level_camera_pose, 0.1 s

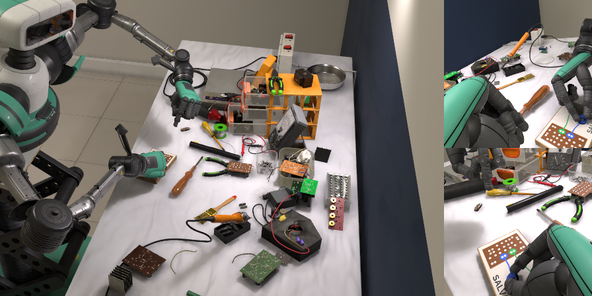R -182 1151 1466, -25 72 65, 93 0 36, 1, tips 16 34 125, 16 57 127, 7 44 66, -10 42 59, -21 41 54. L -102 1078 1581, -26 81 -53, -53 34 78, 0, tips 21 -44 80, 18 -48 124, 6 -43 74, -10 -40 66, -22 -38 60. Base. Camera 1181, 2 59 80, 100 -4 0
R455788616475572565593500536001t500500500i500500500m500500500r500500500l500500500 L474770645474581447447534578000t500500500i500500500m500500500r500500500l500500500 B500500500

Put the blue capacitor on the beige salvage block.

R455788616475572565593500536004t500498500i500503500r500499500l501499501 Li499499500m500501500
